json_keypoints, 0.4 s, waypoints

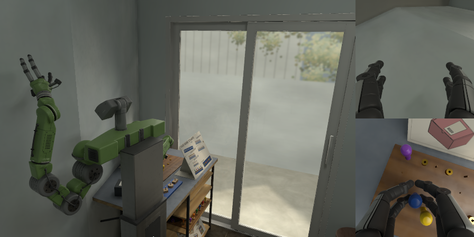R 294 -680 57, 36 16 -92, 43 -90 1, 0, tips 18 -8 147, 18 8 147, -18 15 148, -18 -13 148. L 262 284 950, 66 -31 68, 26 -76 -60, 126, tips 18 74 147, 18 -74 147, -18 -74 147, -18 74 147. Base. Camera -952 1047 1099, 50 -82 -28, -85 -52 2
{"right": {"points": [250.6, -700.2, 167.1, 289.6, -671.3, 56.9, 298.5, -689.7, 57.1], "thumb": [18.4, -8.4, 146.6], "index": [18.4, 8.0, 146.5], "middle": [-18.4, 14.6, 148.5], "ring": [-18.4, -13.3, 148.4]}, "left": {"points": [182.4, 321.5, 868.8, 280.8, 228.7, 906.6, 243.0, 339.3, 994.3], "thumb": [18.4, 74.0, 146.6], "index": [18.4, -73.9, 146.6], "middle": [-18.4, -73.9, 146.6], "ring": [-18.4, 74.0, 146.6]}, "base": [0.0, 0.0, 0.000]}

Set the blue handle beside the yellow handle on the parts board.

{"right": {"points": [242.5, -694.0, 164.2, 278.0, -660.6, 54.0, 288.7, -677.6, 54.2], "thumb": [18.4, -8.9, 146.4], "index": [18.4, 7.6, 146.8], "middle": [-18.4, 10.9, 147.3], "ring": [-18.4, -8.8, 147.0]}, "left": {"points": [182.5, 321.3, 868.7, 280.8, 228.6, 906.8, 243.2, 339.6, 994.0], "index": [18.4, -74.1, 146.5], "middle": [-18.4, -74.1, 146.5], "ring": [-18.4, 74.1, 146.5]}, "base": [0.4, 0.1, 0.000]}
